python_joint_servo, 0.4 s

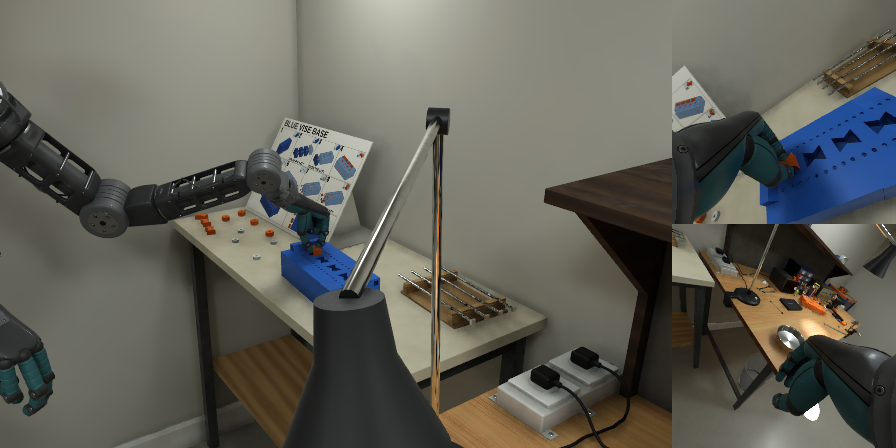R joints 48 38 -64 122 25 -91 71, 487 -89 126, 1 3 -100, 100 -6 1, 18, tips 15 30 124, 23 63 126, 6 63 126, -10 41 66. L joints 21 31 13 81 -2 -80 40, 561 617 75, 1 3 -100, -51 -86 -3, 0, tips 15 -37 124, 16 -57 125, 7 -45 63, -11 -43 56. Torso joints 430. Base. Camera 1098 -532 595, -36 87 -34, 92 39 0
right.servo_j([0.831, 0.658, -1.113, 2.125, 0.437, -1.594, 1.246])
right.gripper.move(0.018)
right.move_thumb(0.015, 0.030, 0.124)
right.move_index(0.023, 0.063, 0.126)
right.move_middle(0.006, 0.063, 0.126)
right.move_ring(-0.010, 0.041, 0.066)
left.servo_j([0.374, 0.535, 0.223, 1.412, -0.036, -1.392, 0.702])
left.gripper.move(0.000)
left.move_thumb(0.015, -0.037, 0.124)
left.move_index(0.016, -0.057, 0.125)
left.move_middle(0.007, -0.045, 0.063)
left.move_ring(-0.011, -0.043, 0.056)
torso.move(0.430)
base.move(0.000, 0.000, 0.000)

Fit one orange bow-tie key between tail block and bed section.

right.gripper.move(0.017)
right.move_thumb(0.015, 0.031, 0.125)
right.move_ring(-0.010, 0.040, 0.066)
left.servo_j([0.373, 0.535, 0.224, 1.413, -0.036, -1.394, 0.701])
left.gripper.move(0.005)
left.move_thumb(0.015, -0.032, 0.124)
left.move_index(0.016, -0.060, 0.125)
